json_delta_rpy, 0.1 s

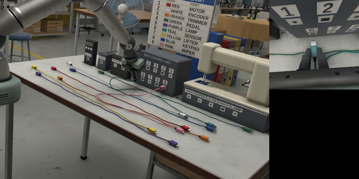R 738 -182 853, 50 0 -87, 1 -100 0, 15. Base. Camera -611 -1223 1364, 75 58 -32, 64 -75 14

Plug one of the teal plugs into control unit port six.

{"arm": {"position": {"x": 3.5, "y": 0.7, "z": -0.5}, "rotation": {"roll": -0.2, "pitch": 0.2, "yaw": -0.1}, "grip": 0.00}}
